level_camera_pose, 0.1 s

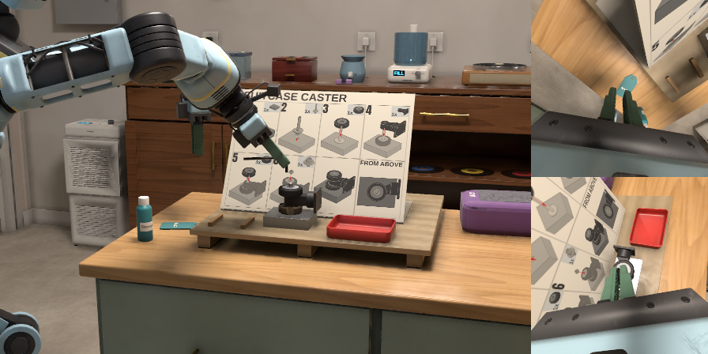R 35 312 1503, 63 77 11, 12 4 -99, 4. L -162 320 1679, 0 100 -1, 28 -1 -96, 13. Base. Camera 1154, 0 23 97, 100 1 0
R509578626563577511512504401004 L459580670500600499528499404013 B500500500

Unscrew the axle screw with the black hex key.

R511581625564577507512500401000 L459580670500600500528499404013
